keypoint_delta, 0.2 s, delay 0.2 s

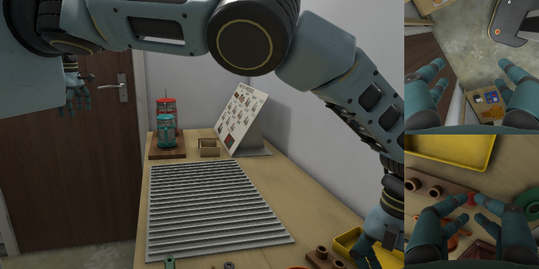R 306 372 337, 0 100 0, 67 1 -74, 8, tips 19 -13 129, 19 11 129, -19 12 129, -19 -12 129. L -455 202 898, 0 100 0, -18 0 -98, 80, tips 19 48 131, 19 -48 131, -19 -48 131, -19 48 131. Base. Camera 1201, 0 32 95, 100 1 0

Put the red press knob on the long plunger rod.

R500530500497499504505499495t500497502i500504503m500504503r500496503 L500500500499500495501500504t500500500i500500500m500500500r500500500 B500500500
